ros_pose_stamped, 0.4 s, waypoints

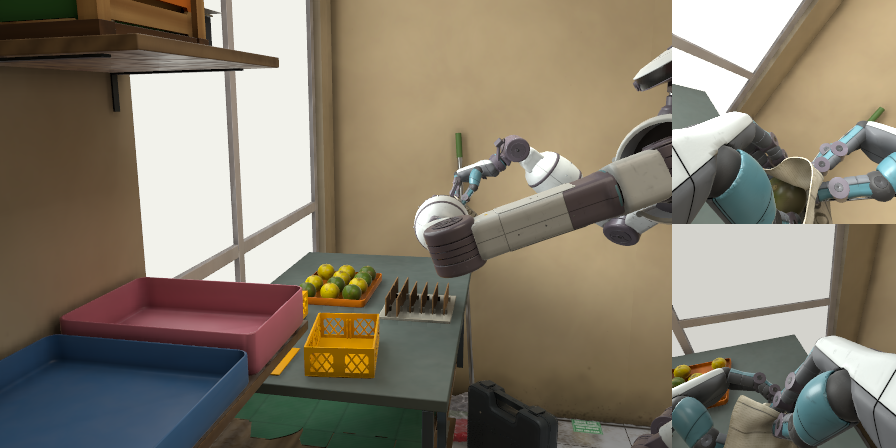R 792 -76 237, 0 57 -82, 100 1 0, 0, tips 21 47 154, 34 61 155, 9 62 155. L 796 -44 200, -1 -94 -34, -100 1 0, 45, tips 20 -25 153, 33 -90 154, 9 -90 154. Base. Camera -346 1654 574, 69 -70 -19, -71 -70 -2
right_pose: {position: {x: 0.7923, y: -0.0761, z: 0.2371}, orientation: {x: -0.672, y: -0.678, z: -0.210, w: 0.211}}
right_gripper: {position: 0.0000}
right_thumb: {thumb_x: 0.0206, thumb_y: 0.0467, thumb_z: 0.1542}
right_index: {index_x: 0.0337, index_y: 0.0613, index_z: 0.1547}
right_middle: {middle_x: 0.0091, middle_y: 0.0624, middle_z: 0.1551}
left_pose: {position: {x: 0.7964, y: -0.0440, z: 0.2001}, orientation: {x: 0.575, y: -0.582, z: 0.406, w: 0.407}}
left_gripper: {position: 0.0450}
left_thumb: {thumb_x: 0.0203, thumb_y: -0.0245, thumb_z: 0.1527}
left_index: {index_x: 0.0334, index_y: -0.0895, index_z: 0.1542}
left_middle: {middle_x: 0.0090, middle_y: -0.0903, middle_z: 0.1542}
base: {forward: 0.0000, left: 0.0000, turn_left: 0.000}

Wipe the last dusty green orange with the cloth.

right_pose: {position: {x: 0.7999, y: -0.0871, z: 0.2288}, orientation: {x: -0.672, y: -0.677, z: -0.210, w: 0.212}}
right_thumb: {thumb_x: 0.0226, thumb_y: 0.0639, thumb_z: 0.1484}
right_index: {index_x: 0.0320, index_y: 0.0556, index_z: 0.1529}
right_middle: {middle_x: 0.0087, middle_y: 0.0554, middle_z: 0.1515}
left_pose: {position: {x: 0.7965, y: -0.0454, z: 0.2006}, orientation: {x: 0.575, y: -0.582, z: 0.406, w: 0.407}}
left_gripper: {position: 0.0303}
left_thumb: {thumb_x: 0.0225, thumb_y: -0.0353, thumb_z: 0.1511}
left_index: {index_x: 0.0329, index_y: -0.0843, index_z: 0.1534}
left_middle: {middle_x: 0.0090, middle_y: -0.0848, middle_z: 0.1529}
base: {forward: -0.0001, left: -0.0001, turn_left: 0.000}
